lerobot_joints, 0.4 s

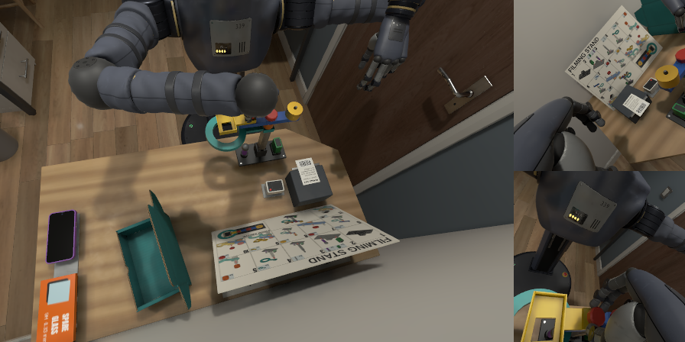R joints 106 19 -83 85 141 -98 -78, 405 -8 266, 0 -1 -100, -89 45 -1, 19, tips 14 29 124, 24 62 125, 6 63 125, -10 40 63, -21 39 58. L joints 120 80 -71 123 105 -93 29, 380 300 333, 0 0 -100, -94 34 0, 56, tips 15 -11 124, 24 -82 126, 6 -82 125, -10 -40 66, -21 -39 60. Torso joints 577. Base. Camera 750 -140 784, -33 20 -92, 24 96 12
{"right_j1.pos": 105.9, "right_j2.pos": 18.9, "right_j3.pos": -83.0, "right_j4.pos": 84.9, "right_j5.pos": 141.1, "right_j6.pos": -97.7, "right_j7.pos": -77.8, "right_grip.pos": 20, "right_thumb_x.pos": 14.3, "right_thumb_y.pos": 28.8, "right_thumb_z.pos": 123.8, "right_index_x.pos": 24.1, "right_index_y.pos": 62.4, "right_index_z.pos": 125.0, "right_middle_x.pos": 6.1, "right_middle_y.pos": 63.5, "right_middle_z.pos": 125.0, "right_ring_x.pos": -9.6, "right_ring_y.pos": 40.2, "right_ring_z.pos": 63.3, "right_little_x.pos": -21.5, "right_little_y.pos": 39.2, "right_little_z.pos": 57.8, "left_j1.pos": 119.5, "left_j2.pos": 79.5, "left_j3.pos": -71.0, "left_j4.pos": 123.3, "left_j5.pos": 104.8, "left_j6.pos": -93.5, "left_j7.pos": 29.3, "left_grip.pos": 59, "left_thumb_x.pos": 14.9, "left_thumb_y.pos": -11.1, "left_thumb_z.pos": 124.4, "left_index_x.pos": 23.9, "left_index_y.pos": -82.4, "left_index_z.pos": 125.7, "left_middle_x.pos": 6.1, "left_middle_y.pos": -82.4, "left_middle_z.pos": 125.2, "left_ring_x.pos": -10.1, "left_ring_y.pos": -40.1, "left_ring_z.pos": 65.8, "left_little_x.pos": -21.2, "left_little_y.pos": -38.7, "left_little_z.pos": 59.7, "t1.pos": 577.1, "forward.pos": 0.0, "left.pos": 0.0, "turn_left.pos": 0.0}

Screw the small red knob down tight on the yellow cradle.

{"right_j1.pos": 114.0, "right_j2.pos": 33.5, "right_j3.pos": -90.1, "right_j4.pos": 103.9, "right_j5.pos": 132.9, "right_j6.pos": -66.6, "right_j7.pos": -35.2, "right_grip.pos": 4, "right_thumb_x.pos": 16.2, "right_thumb_y.pos": 41.2, "right_thumb_z.pos": 121.0, "right_index_x.pos": 22.9, "right_index_y.pos": 55.3, "right_index_z.pos": 122.9, "right_middle_x.pos": 6.0, "right_middle_y.pos": 57.0, "right_middle_z.pos": 123.0, "right_ring_x.pos": -9.5, "right_ring_y.pos": 40.1, "right_ring_z.pos": 58.7, "right_little_x.pos": -20.3, "right_little_y.pos": 40.2, "right_little_z.pos": 54.4, "left_j1.pos": 119.6, "left_j2.pos": 79.4, "left_j3.pos": -70.9, "left_j4.pos": 123.2, "left_j5.pos": 104.8, "left_j6.pos": -93.6, "left_j7.pos": 29.3, "left_grip.pos": 59, "left_thumb_x.pos": 15.0, "left_thumb_y.pos": -10.5, "left_thumb_z.pos": 124.4, "left_index_x.pos": 23.8, "left_index_y.pos": -82.5, "left_index_z.pos": 125.8, "left_middle_x.pos": 6.1, "left_middle_y.pos": -82.4, "left_middle_z.pos": 125.2, "left_ring_x.pos": -9.9, "left_ring_y.pos": -40.2, "left_ring_z.pos": 64.8, "left_little_x.pos": -21.0, "left_little_y.pos": -38.6, "left_little_z.pos": 59.8, "t1.pos": 576.3, "forward.pos": 0.0, "left.pos": 0.0, "turn_left.pos": 0.0}
